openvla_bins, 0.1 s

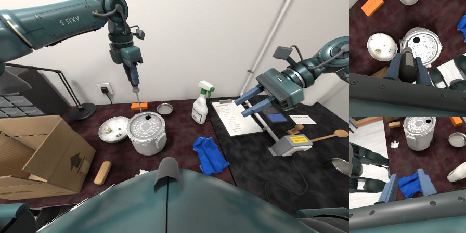R 212 -30 365, -71 51 49, -5 -74 68, 42. L -162 -145 457, 0 67 74, 74 50 -45, 28. Base. Head -2 47. Camera 577, 0 -68 -73

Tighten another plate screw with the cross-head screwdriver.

128 128 128 128 128 128 97 128 128 128 129 133 133 2 128 128 128 128 128
